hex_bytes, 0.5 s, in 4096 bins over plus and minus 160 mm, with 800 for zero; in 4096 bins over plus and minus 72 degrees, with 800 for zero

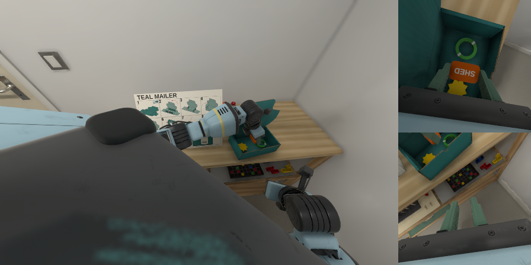R 279 496 180, 19 79 58, 95 -1 -30, 24. L 288 530 433, 40 91 10, 26 -1 -97, 55. Base. Head 40 49. Camera 610, 0 75 66, 100 0 0

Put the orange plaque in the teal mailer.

800800800800800800C707717EC93B800800800883800800800800800
